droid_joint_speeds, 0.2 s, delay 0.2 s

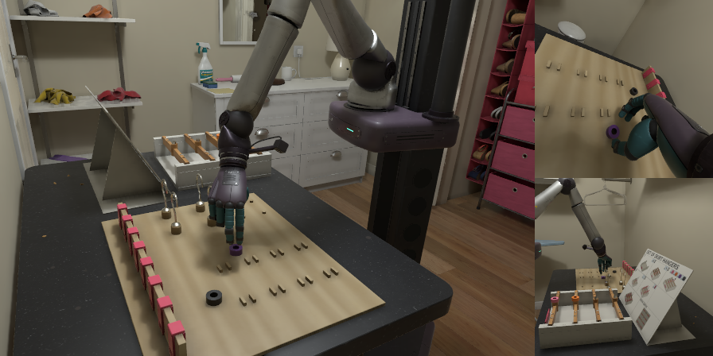R joints -25 53 -6 100 90 32 -131, 496 265 799, -1 0 -100, 33 94 0, 42, tips 15 18 124, 24 75 125, 6 75 125, -10 40 66, -22 39 59. Torso joints 692. Base. Camera 649 987 1223, -27 -89 -37, -96 28 3

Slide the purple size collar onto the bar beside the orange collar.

[0.04, 0.16, 0.05, -0.07, 0.14, -0.03, -0.18, 0.56, 0.000, 0.000, 0.000, 0.000, 0.000, 0.000, 0.000, 0.000, 0.000, 0.000, 0.000, 0.000, 0.000, 0.000, 0.000, 0.000, 0.000, 0.000, 0.00]
